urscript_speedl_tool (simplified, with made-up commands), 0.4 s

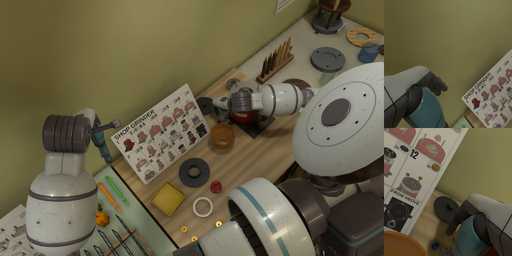R 49 1148 783, 0 100 0, -54 0 84, 15, tips 21 33 153, 23 83 155, 9 55 93. L -342 699 411, 0 100 0, 45 0 -89, 119, tips 21 14 152, 30 -130 154, 6 -130 154. Base. Camera 1208, -7 85 53, 100 9 0

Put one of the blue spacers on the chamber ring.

right: speedl(in_tool([0.020, 0.000, 0.080, -0.01, 0.01, 0.01]), a=5)
right: rq_move(222)
right: set_thumb([0.000, 0.000, 0.000])
right: set_index([0.000, 0.000, 0.000])
right: set_middle([0.000, 0.000, 0.000])
left: speedl(in_tool([0.000, 0.000, 0.000, 0.00, 0.00, 0.00]), a=5)
left: rq_move(0)
left: set_thumb([0.000, 0.000, 0.000])
left: set_index([0.000, 0.000, 0.000])
left: set_middle([0.000, 0.000, 0.000])
set_base([0.000, 0.000, 0.000])
